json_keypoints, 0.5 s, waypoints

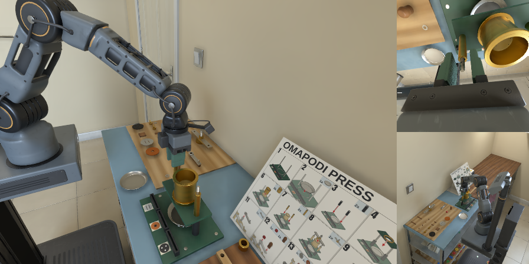R 447 -296 178, -1 0 -100, -1 -100 0, 26. Base. Camera 251 -761 557, 44 75 -49, 88 -48 5
{"arm": {"points": [448.5, -296.3, 297.9, 447.0, -272.9, 178.0, 446.5, -319.3, 177.9]}, "base": [0.0, 0.0, 0.000]}

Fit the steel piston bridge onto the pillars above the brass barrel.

{"arm": {"points": [506.8, -228.6, 342.9, 506.4, -200.5, 222.7, 507.5, -258.9, 223.2]}}
